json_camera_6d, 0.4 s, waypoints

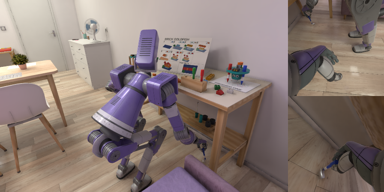R 516 470 1393, 31 92 24, 85 -38 35, 11, tips 16 35 124, 24 61 125, 7 60 125, -10 43 56. L -92 263 1569, -51 83 20, -77 -55 31, 40, tips 15 -19 124, 24 -74 126, 6 -74 125, -10 -40 66. Base. Camera 1168, -6 -90 -43
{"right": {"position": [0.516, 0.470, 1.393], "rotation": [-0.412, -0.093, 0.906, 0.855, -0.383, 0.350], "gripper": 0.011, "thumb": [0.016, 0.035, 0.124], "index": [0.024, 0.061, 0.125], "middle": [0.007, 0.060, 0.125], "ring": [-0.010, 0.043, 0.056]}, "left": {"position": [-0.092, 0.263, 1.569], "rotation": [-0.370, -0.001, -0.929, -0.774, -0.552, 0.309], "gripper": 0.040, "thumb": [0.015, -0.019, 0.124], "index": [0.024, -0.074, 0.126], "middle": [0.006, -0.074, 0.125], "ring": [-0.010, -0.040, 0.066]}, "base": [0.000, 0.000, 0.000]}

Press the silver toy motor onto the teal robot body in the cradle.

{"right": {"position": [0.515, 0.471, 1.391], "rotation": [-0.413, -0.092, 0.906, 0.855, -0.382, 0.351], "gripper": 0.000, "thumb": [0.017, 0.051, 0.119], "index": [0.022, 0.053, 0.122], "middle": [0.006, 0.052, 0.121], "ring": [-0.010, 0.043, 0.056]}, "left": {"position": [-0.092, 0.263, 1.569], "rotation": [-0.367, 0.002, -0.930, -0.772, -0.558, 0.304], "gripper": 0.040, "thumb": [0.015, -0.019, 0.124], "index": [0.024, -0.074, 0.125], "middle": [0.006, -0.074, 0.125], "ring": [-0.010, -0.040, 0.066]}, "base": [0.000, 0.000, 0.000]}
